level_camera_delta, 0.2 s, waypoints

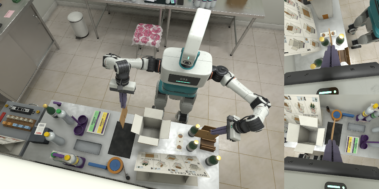R -127 886 415, -7 94 -34, -98 0 20, 2. L 406 1024 295, -42 90 11, 24 0 97, 2. Base. Camera 1315, -2 88 48, 100 2 0

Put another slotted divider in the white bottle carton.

R500500500500500500498 L463463497500499501498 B500500500
